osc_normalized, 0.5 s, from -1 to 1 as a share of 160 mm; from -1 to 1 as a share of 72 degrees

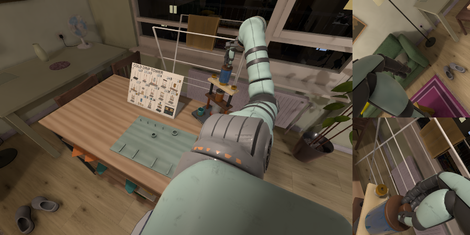R 111 -797 372, -1 0 -100, 50 -87 0, 10, tips 13 30 104, 20 52 105, 6 52 105. L 461 318 527, 0 0 -100, -100 0 0, 81, tips 13 10 103, 18 -89 104, 3 -90 105. Base. Head -63 46. Camera 29 -73 699, 31 -62 -72, -89 -46 0

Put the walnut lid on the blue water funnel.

[-0.002, 0.003, -0.017, 0.000, 0.000, 0.000, 1.00, -0.005, -0.004, 0.002, 0.000, 0.000, 0.000, 0.000, 0.000, 0.000, 0.000, 0.000, 0.000, 0.000, 0.000, 0.000, -1.00, 0.000, 0.000, 0.000, 0.000, 0.000, 0.000, 0.000, 0.000, 0.000, 0.000, 0.000, 0.000, 0.000, 0.000]
